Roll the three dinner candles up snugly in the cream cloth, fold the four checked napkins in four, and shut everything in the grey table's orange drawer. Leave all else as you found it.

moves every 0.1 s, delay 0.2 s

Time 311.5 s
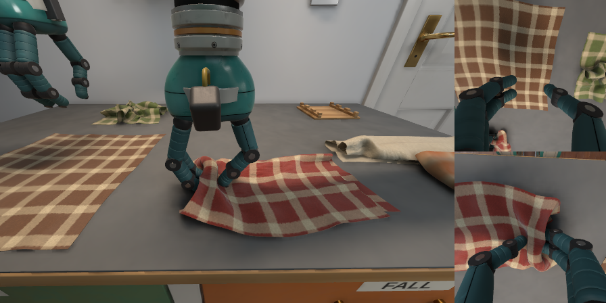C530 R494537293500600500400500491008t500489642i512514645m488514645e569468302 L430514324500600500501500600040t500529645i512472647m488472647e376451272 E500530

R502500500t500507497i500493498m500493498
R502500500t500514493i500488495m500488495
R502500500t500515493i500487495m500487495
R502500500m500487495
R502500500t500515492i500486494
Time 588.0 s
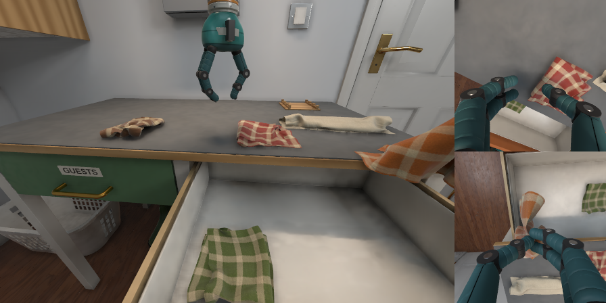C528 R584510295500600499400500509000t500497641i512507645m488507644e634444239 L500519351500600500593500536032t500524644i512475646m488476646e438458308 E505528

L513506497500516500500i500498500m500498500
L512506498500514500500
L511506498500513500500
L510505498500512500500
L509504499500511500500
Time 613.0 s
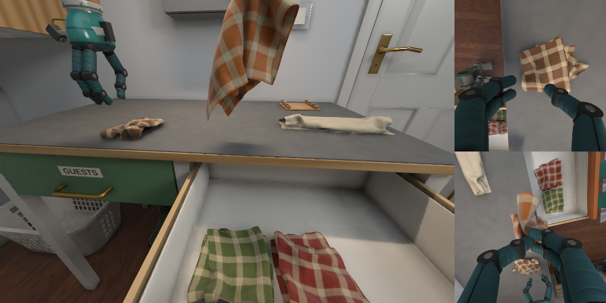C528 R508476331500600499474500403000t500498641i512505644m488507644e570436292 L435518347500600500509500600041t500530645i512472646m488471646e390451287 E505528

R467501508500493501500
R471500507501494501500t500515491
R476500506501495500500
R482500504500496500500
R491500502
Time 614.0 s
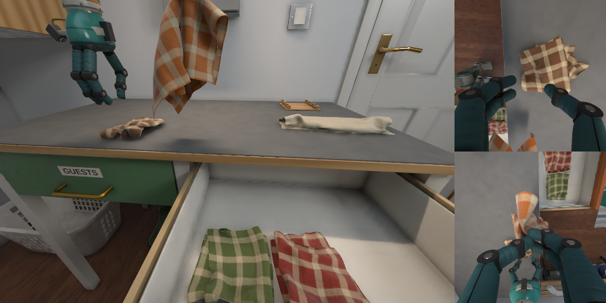C528 R484476336500600500491500400000t500497641i512504644m488507645e541437291 L435518347500600500509500600041t500530645i512472646m488471646e390451287 E505528

hold
hold
hold
hold
hold
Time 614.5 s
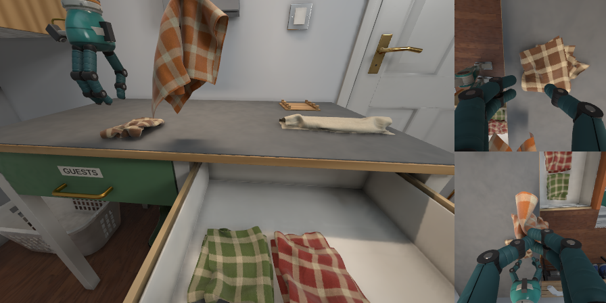C528 R484476336500600500491500400000t500497641i512504644m488507645e541437291 L435518347500600500509500600041t500530645i512472646m488471646e390451287 E505528

hold
hold
hold
hold
hold
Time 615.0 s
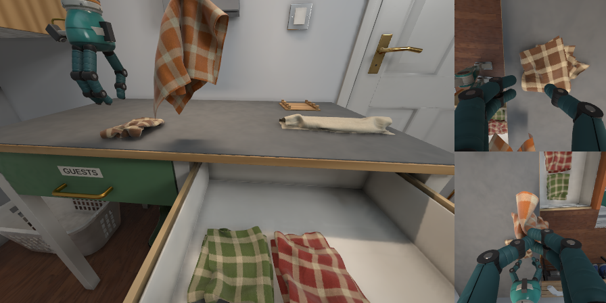C528 R484476336500600500491500400000t500497641i512504644m488507645e541437291 L435518347500600500509500600041t500530645i512472646m488471646e390451287 E505528

hold
hold
hold
hold
hold
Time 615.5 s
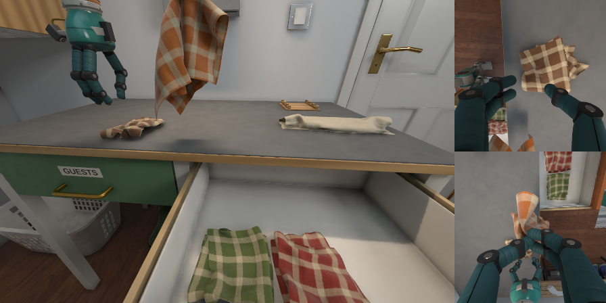C528 R484476336500600500491500400000t500497641i512504644m488507645e541437291 L435518347500600500509500600041t500530645i512472646m488471646e390451287 E505528

hold
hold
hold
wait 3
R501505505
R502511512501500500500
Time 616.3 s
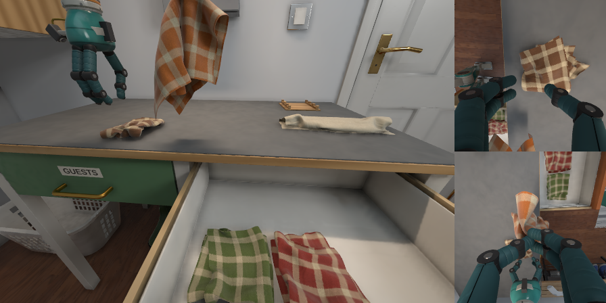C528 R484476336500600500491500400000t500497641i512504644m488507645e541437291 L435518347500600500509500600041t500530645i512472646m488471646e390451287 E505528

R504515517503500500500
R504517519503500500500
R504518520503500499500
R503518518503500499500
R503517514503500500500
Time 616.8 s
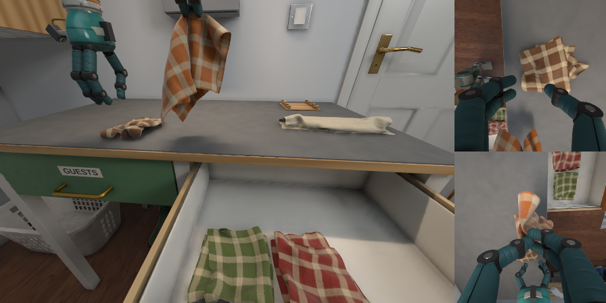C528 R485481342500600503491503400000t500497641i512504644m488507645e540440292 L435518347500600500509500600041t500530645i512472646m488471646e390451287 E505528

R503516509
R505514504
R507512500
R511511497
R514510495
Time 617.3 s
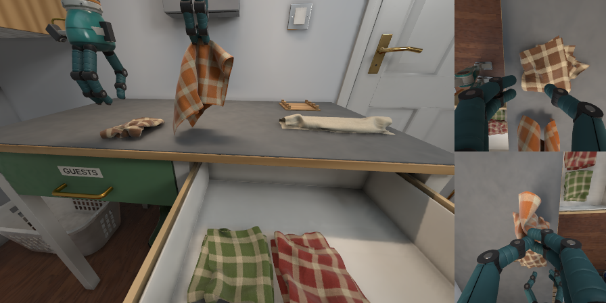C528 R487491349500600507491507401000t500498641i512504644m488507645e540445293 L435518347500600500509500600041t500530645i512472646m488471646e390451287 E505528

R517510494
R518510494499500500500
R518510493
R517510493499500500500
R516510493498500500500
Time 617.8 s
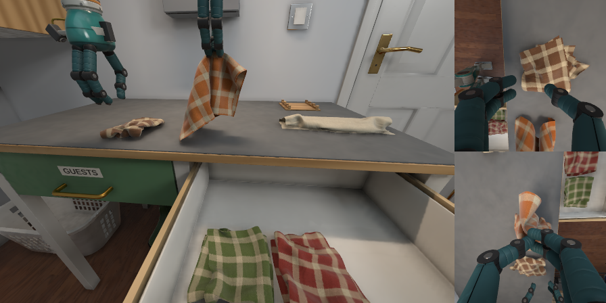C528 R495497347500600506491506401000t500498641i512504644m488507645e553447296 L435518347500600500509500600041t500530645i512472646m488471646e390451287 E505528

R515510493
R514510492498500500500
R514511491
R514510491499500500500
R513510492498500500500
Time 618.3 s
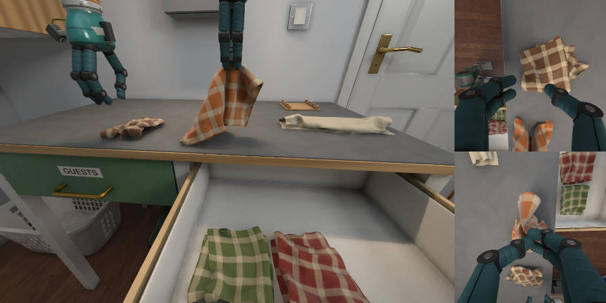C528 R503502343500600504491504400000t500497641i512504644m488507645e565450297 L435518347500600500509500600041t500530645i512472646m488471646e390451287 E505528

R511511494
R509512496
R509513501
R508514507
R508515514
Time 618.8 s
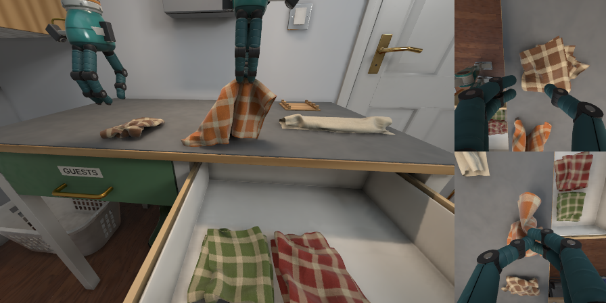C528 R510508339500600502491502400000t500497641i512504644m488507645e573453296 L435518347500600500509500600041t500530645i512472646m488471646e390451287 E505528

R508516518501499500500
R508515519
R506515519502500500500
R505517518
R503518517502500499500
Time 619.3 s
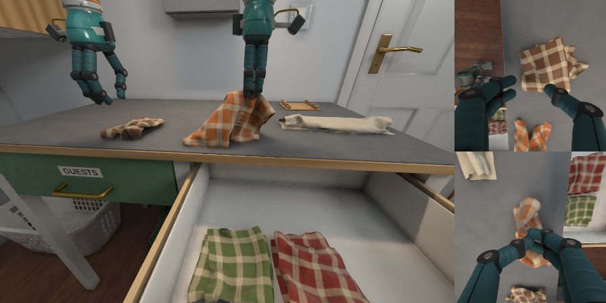C528 R514516346500600502492502400000t500497641i512504644m488507645e573458297 L435518347500600500509500600041t500530645i512472646m488471646e390451287 E505528

R502517517
R503517516502500500500
R503517514
R503516513502500500500
R502515511
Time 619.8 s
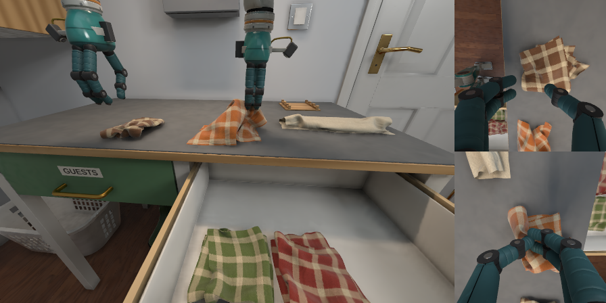C528 R516525355500600505492505400000t500497641i512504644m488507645e568463298 L435518347500600500509500600041t500530645i512472646m488471646e390451287 E505528

R501515509502500500500
R501514508
R502513508
R501511506
R501508504501500499500
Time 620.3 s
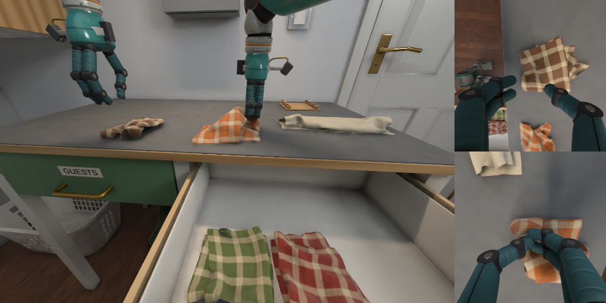C528 R517534362500600508491508401000t500498641i512504644m488507645e563468298 L435518347500600500509500600041t500530645i512472646m488471646e390451287 E505528

R500504502
hold
hold
hold
R500502500t500513493i500489494m500487494
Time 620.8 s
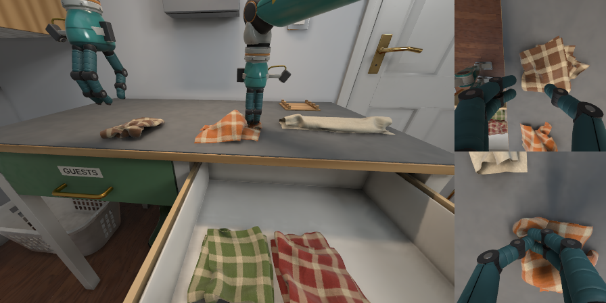C528 R517538364501600509491509401000t500498641i512504644m488507645e561470298 L435518347500600500509500600041t500530645i512472646m488471646e390451287 E505528

R500503500t500503499i500497498m500495498
Rt500488503i500510501m500507501
Rt500484504i500513502m500511502
Rt500482504i500513502m500512502
Rt500489502i500508501m500507501
Ri500504501
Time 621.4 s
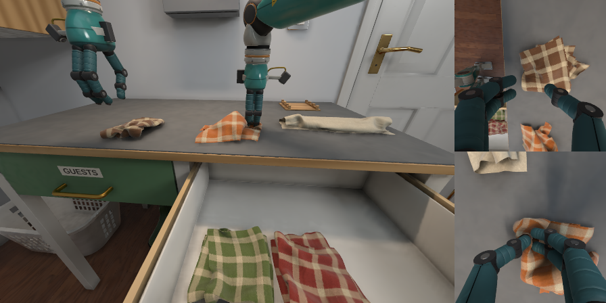C528 R517538364501600509491509401005t500489644i512511645m488511645e561471298 L435518347500600500509500600041t500530645i512472646m488471646e390451287 E505528

Rt500497500i500504500m500504500
Rt500499500
R500499500t500497500i500505500m500505500 L502500500t500497500i500502500m500503500
R501495500m500504500 L508500498t500496499i500503499
R502490499 L516501496500499500500t500498500i500502500
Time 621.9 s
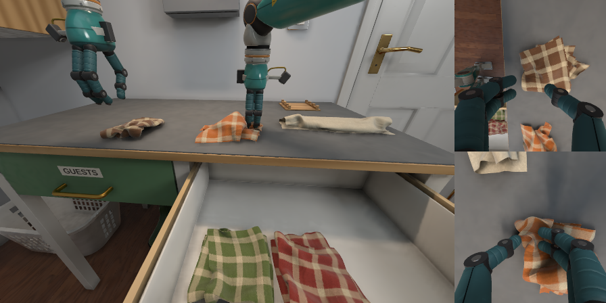C528 R517538364501600509492509401024t500478646i512519646m488519646e561471298 L435518347500600500509500600041t500530645i512472646m488471646e390451287 E505528

R503486499499500501500 L523502495t500495499i500504499m500504499
R503485499 L527502494500498500500t500500501i500500501m500501500
R503484499499500500500 L530502493e514496510
R503484498499500500500t500498500i500502500m500502500 L531502493500498500500i500499501m500499501
R503485495498500500500 L531502493500498500500t500501500
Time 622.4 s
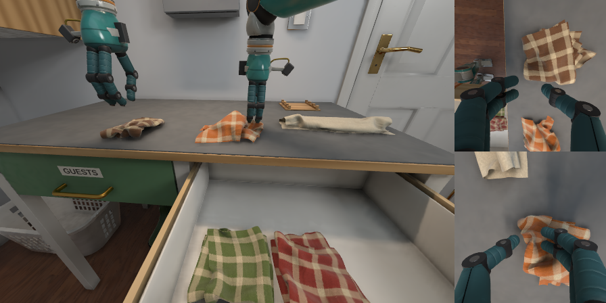C528 R518533363500600508491508401031t500475646i512524646m488524646e563468298 L444519345500600500507500600033t500525645i512475646m488475646e394451290 E505528

R504486491497500500500t500498500i500502500m500502500 L531502493500498500500
R503487486497500500500 L528503493
R502488482496500500500 L525503494500498500500
R501490482496500501500 L522504496
R500493481 L521505496500499500500
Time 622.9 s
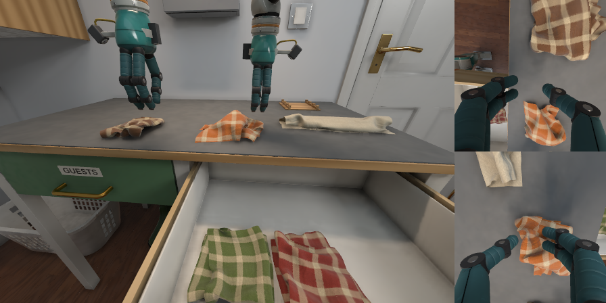C528 R520525359500600504491504400035t500473646i512526647m488526646e567463298 L460520341500600500504500600036t500527646i512474647m488474647e402450296 E505528

R498499482 L520506496500499500500
R497503482499501500500 L520507496
R496506482 L519508496500499500500
R495507482500502500500e509497498 L517508496
R495509483500502500500e508499498 L515508497500499499500
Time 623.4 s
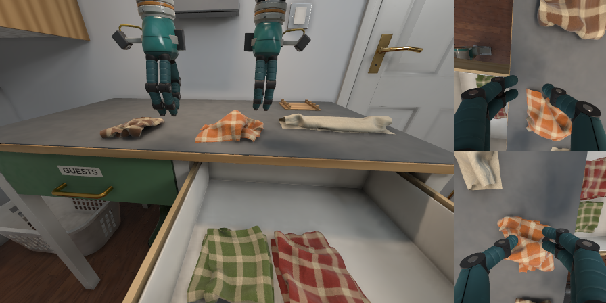C528 R520522349500600500491500400036t500473646i512526647m488526646e575461297 L472523339500600500502500600036t500527646i512474647m488474647e409452300 E505528

R495508484499502500500 L513507498500499499500
R496508487 L511506498500499500500
R497505491500501500500 L509504498
R499503495
R500501498 L501501499
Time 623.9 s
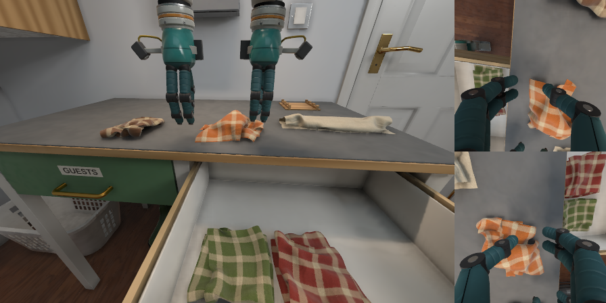C528 R517526340500600500488500401036t500473646i512526647m488526646e579462296 L480527338500600500499500600036t500527646i512474647m488474647e415454303 E505528

hold
hold
R499504500499502500500t500503500i500497500m500497500 L502504501t500497500i500503500m500503500
R497509500499503500500t500505498i500497499m500497499 L504509502499501500500t500496499i500504499m500504499
R496512499499504500500t500503500i500497500m500497500 L506512502t500497500i500503500m500502500
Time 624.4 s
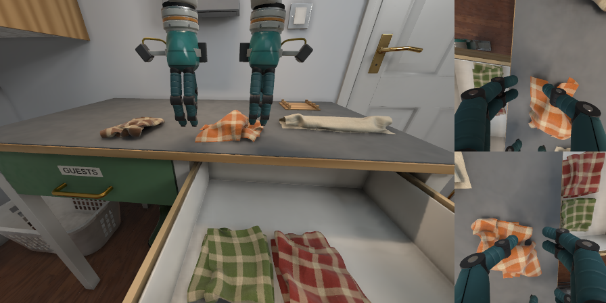C528 R517527339500600500487500401036t500473646i512526647m488526646e579462296 L481527337500600500499500600036t500527646i512474647m488474647e416455303 E505528

R496512499499504500500t500505499i500496499m500497499 L506513502499501500500t500495499i500504499m500504499
R496513499500504500500t500499501i500499501m500499501 L506513501t500500501i500500501m500500501
R496513500500503500500 L504513501500501500500t500501500i500499500m500499500
R498511500 L502511501m500499500
R499510500t500499500 L502510500t500501500
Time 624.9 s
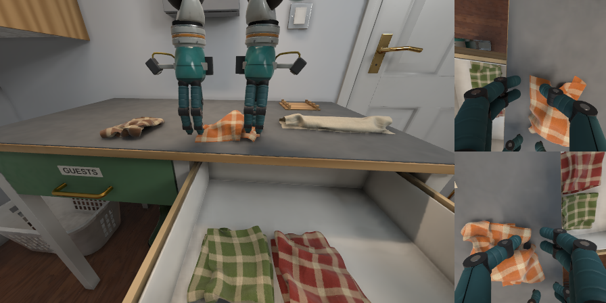C528 R515532338500600498481498402027t500478645i512522646m488522646e577465296 L484533338500600498501502600027t500522645i512478646m488478646e419458305 E505528

R499509500 L502509500
R498508501 L502508500
R499507501 L501507500
R499505500i500499500m500499500 L500505500t500498500i500502500m500502500
R500503501t500504499i500496499m500496499 L500503501t500497499
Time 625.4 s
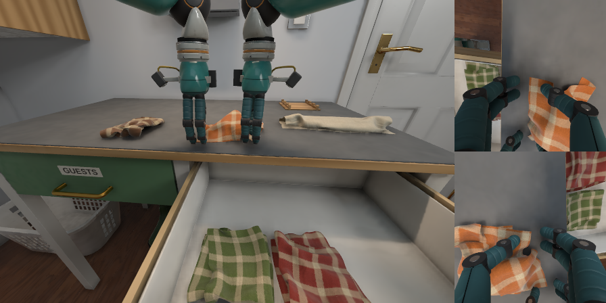C528 R514539338500600499479499402030t500476645i512523647m488522647e576468297 L485539338500600499502501600030t500524645i512477646m488477646e421461305 E505528

R501502502t500503500 L500502502t500497500i500503500m500503500
R501501503t500503499i500496499 L500502503t500496499m500503499
Rt500509498i500493498m500493498 Lt500491497i500507498m500508498
R500501502t500499500i500499500m500500501 L500502502t500484494i500513496m500513496
R501501502t500505499i500496499m500496499 L500501503t500483493i500514495m500513495e503497501
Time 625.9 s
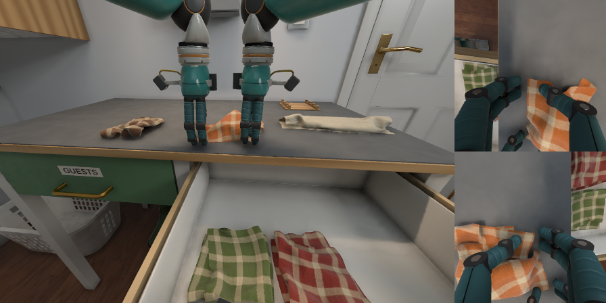C528 R514540339500600499479499402023t500479645i512519646m488519646e575469297 L485540339500600499501501600024t500521645i512479646m488480646e421462306 E505528

R501500502t500499502i500499501m500499501 Lt500485494i500514496m500513496
R501500503t500501501i500499500m500498500 L501499502t500490496i500510497m500510497
Rt500508498i500493498m500492498 L500500502t500511508i500493505m500493505
R500501502t500500501i500498500m500498500 L500500503t500509508i500496505m500496505
R500501502t500501502i500498501m500497501 Lt500506506i500498504m500498504
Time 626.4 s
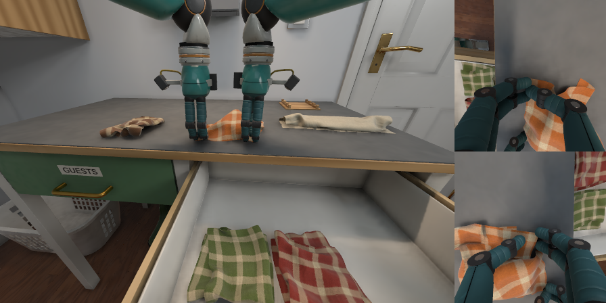C528 R515539341500600499479499402014t500484644i512515646m488515646e575469297 L485540340500600499502501600000t500502638i512495642m488495642e422461306 E505528

R500500502t500500502i500499502m500498502 L500500502t500500502i500502501m500502501
Rt500502502i500497501m500497501 L500502502t500497501i500505500m500505500
R500501502t500503501i500496500m500495500 L500502502t500496501i500505500m500505500
Rt500504501i500495500m500494500 Lt500497501i500505500m500505500
Rt500504500i500495500m500494499 Lt500496501i500505500m500505500
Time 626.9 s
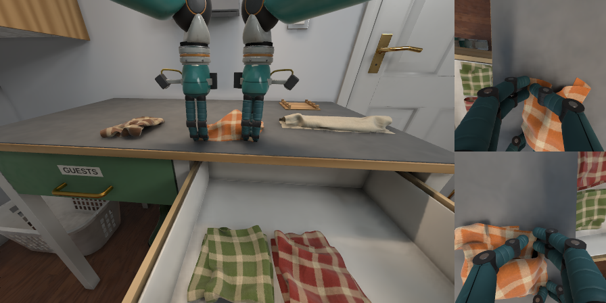C528 R515539342500600499479499402005t500489645i512511647m488511647e574469297 L485540341500600499502501600000t500507645i512492647m488492647e423461306 E505528

R500500500t500505500i500495500m500494499 L500501499t500496498i500504498m500504498
R500498500t500506500i500495500m500493499 L500499499t500486492i500512494m500512494
R500496500t500506500i500495500 L500496500t500478486i500518490m500519490
R500493500t500508496i500494497m500492496 L500493501t500476485i500520489m500520489
R502489499500499500500t500518490i500486493m500484492 L498489501500501500500i500519490m500519490
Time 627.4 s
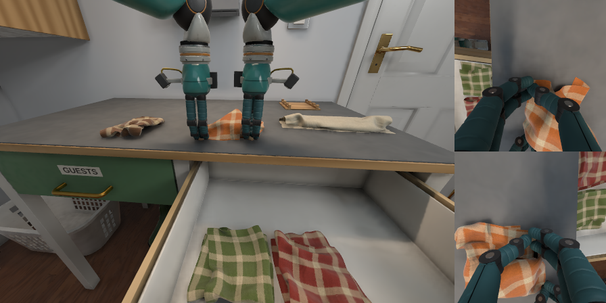C528 R515539342500600499479499402000t500494646i512505647m488506648e574469297 L485539341500600499502501600000t500503645i512497646m488497646e423461306 E505528

R503486498500498500500t500526484i500479489m500479489 L496486501
R505484497501497500500t500525484i500479489m500480489 L495483501501502500500t500503501i500498500m500498500
R507483496501497500500 L494483501501503500500t500505502i500497501m500497501
R506484496501497500500t500497501i500503501m500503501 L493484501t500502501i500499500m500499500
R505487497t500496501 L494487501500502500500t500491496i500507497m500507497
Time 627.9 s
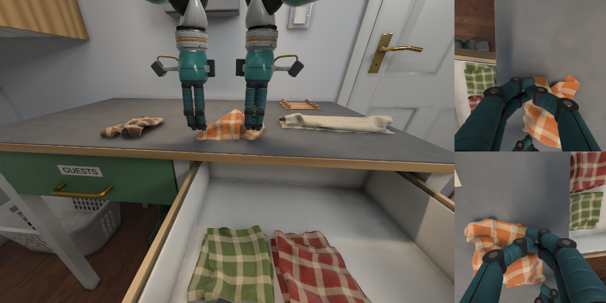C528 R516533341500600499482499402000t500499645i512501646m488501646e577465297 L484533342500600499503501600000t500502644i512498646m488499646e421458305 E505528

R503493499500499500500i500502500 L497493501t500494497i500505498m500505498
R501498500500499500500m500501500 Lt500499499i500502499m500501499
R500500500 Lt500502500i500499500m500499500
Rt500501499i500499499m500499499
Rm500500499 Li500501500
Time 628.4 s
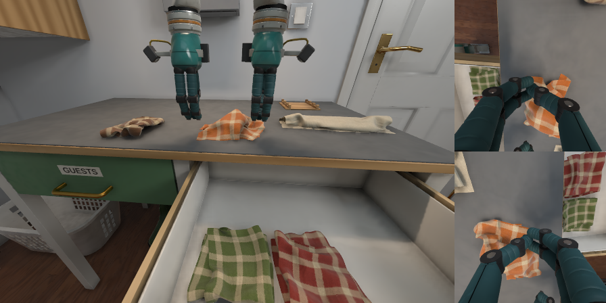C528 R518527340500600500485500401000t500495646i512504647m488503647e580462296 L482527342500600500506500600000t500503645i512497646m488497646e419455304 E505528

Lt500499500m500501500
Rt500501500m500499500
Rt500502500i500499500
Lt500501500i500500499m500499500
Rt500501500
Rt500499500i500499500m500500499
Ri500500499m500500499 Lt500499500i500501500m500501500
Ri500500499m500501500 Lt500499499m500501499
Rt500501499i500499500m500499500
Ri500499500
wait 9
R499501500 L500501500
R499502501t500498500i500502500m500503500 L500502500500499500500t500503500i500497500m500497500
R499503501t500489501i500511501m500512501 L501502500t500512501i500488501m500488501
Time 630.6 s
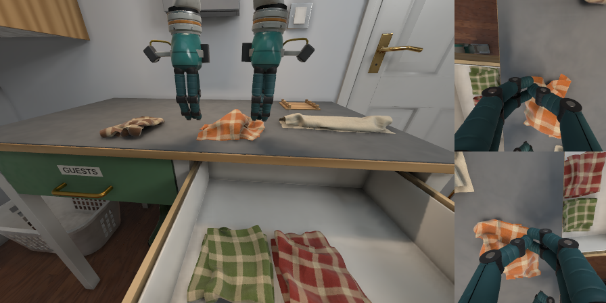C528 R518527340500600500485500401000t500496645i512504646m488503646e580462296 L482528342500600500506500600000t500504644i512497646m488497646e419455304 E505528

R499503502500501500500t500483500i500518500m500514500 L501502499500499500500t500520501i500481501m500484501
R499503502t500482500i500518500m500518500 L501503499t500519501i500482500m500481501
R499503502m500512500 L501503499500499500500i500488500
R498503501 L501503499t500505500m500493500
R498503501 L501503499500499500500t500501500i500498500
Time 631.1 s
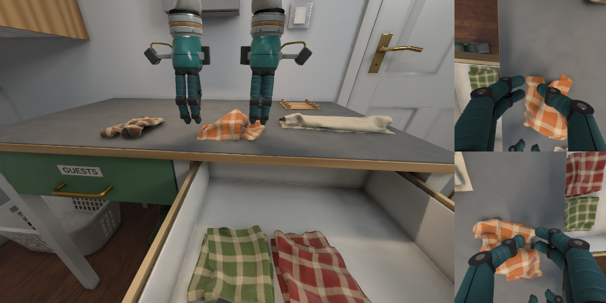C528 R518529341500600500484500401020t500481645i512518646m488516646e579463296 L482529342500600500505500600023t500521645i512481647m488482647e419456304 E505528

R499503501500501500500 L501503499
R499502502 L501502499500499500500t500499500
R499502501 L501502499m500501500
R499502501
L500501500
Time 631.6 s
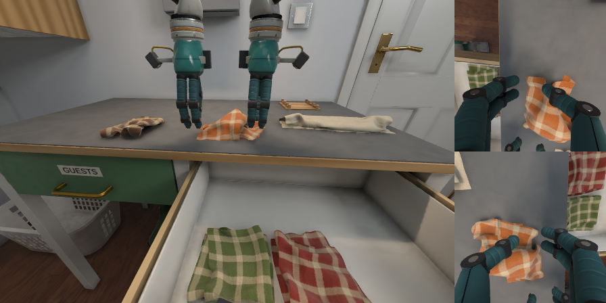C528 R517530341500600500484500401032t500475645i512524647m488524647e578464296 L483530342500600500503500600033t500526645i512476647m488475647e419456305 E505528

hold
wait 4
L501499500
hold
hold
hold
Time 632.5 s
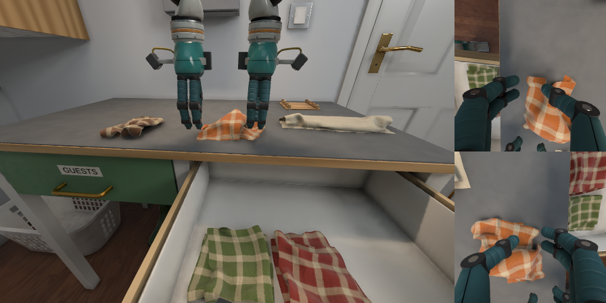C528 R517531342500600500484500401032t500475645i512524647m488524647e577464296 L483531341500600500503500600032t500525645i512476647m488476647e420457305 E505528

R499503501500502500500t500498500i500502500m500503500 L501503502500501500500t500502500i500498500m500497500
R498506503499505500500 L503507504500503500500
R498509504499506500500m500502500 L504510506499504500500i500498500
R498510504499507500500 L504510506499505500500
R498510503500506500500 L504510505500504500500
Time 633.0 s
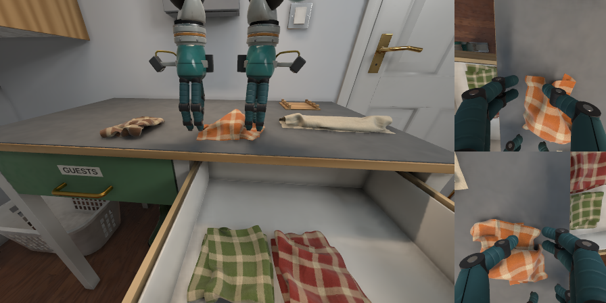C528 R516532342500600499479499402035t500473645i512525647m488526647e576465297 L484532343500600500506500600036t500527645i512474647m488474647e421457305 E505528

R499509502500504500500 L504509504500503500500
R499508501 L503508502
R499507501 L501507500
R499506501 L500506500
R499505500 L501506500
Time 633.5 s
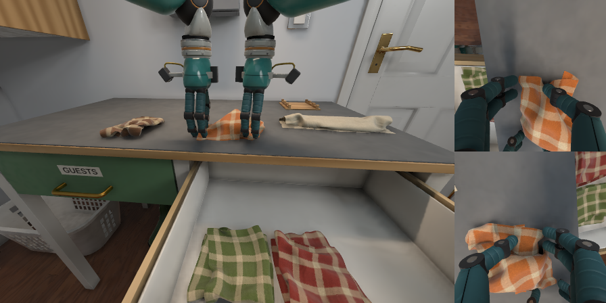C528 R515537344500600499472499404036t500473645i512526647m488526647e574468297 L486537345500600499511501599037t500527645i512474647m488473647e424461306 E505528

R499505500 L501505500
R500504500m500499500 L501504500i500501500
R500502501t500503499i500497499m500496499 L500502501t500497499i500503499m500503499
R501502502t500508498i500493498m500493498 L500501502t500497500i500504500m500504500
R501501503t500516496i500487497m500488497 L500501503t500497499i500504499m500503499
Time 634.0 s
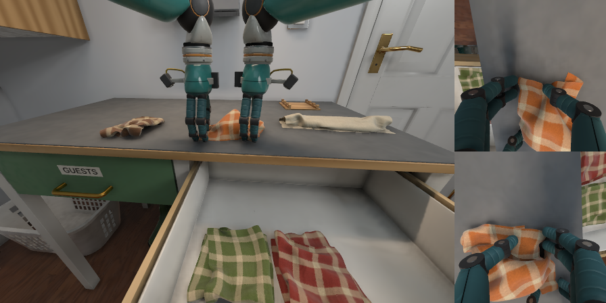C528 R515539344500600499472499404035t500473645i512526647m488526647e573469297 L486540345500600499511501599036t500527645i512474647m488474647e425462307 E505528

R501501502t500522492i500483495m500484495 L500501503t500490498i500508498m500507498
R500500502t500519493i500485495m500485495 L500501502t500482494i500515496m500514496
R500500502t500510497i500490498m500489498 L500500502t500477491i500518494m500518494
R500499502t500501502i500497501m500496501 L501500502t500482493i500515495m500516495
R501500502t500497503i500500502m500500502 L501499503t500491498i500509498m500509498
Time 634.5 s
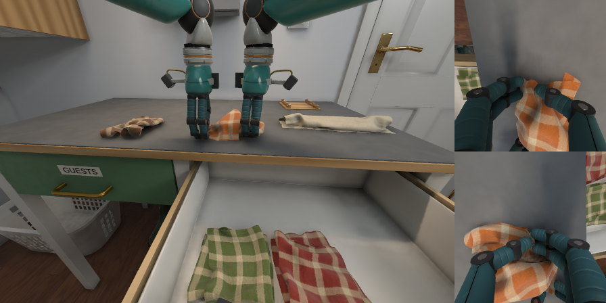C528 R515540345500600499472499404000t500494638i512509642m488509642e573470297 L486540346500600499511501599017t500516643i512483645m488482644e425463307 E505528

R501500502t500496503 Lt500498501i500504500m500504500
R501500502i500501501m500501501 L500500502t500500502i500503501m500503501
R500500502t500496502i500502501m500502501 L500501502t500501502i500501501m500502501
R500500502t500497504i500502503m500502503 L500501503t500499501i500503500m500503500
R501500502t500498503i500500502m500500502 Lt500490496i500509497m500510497
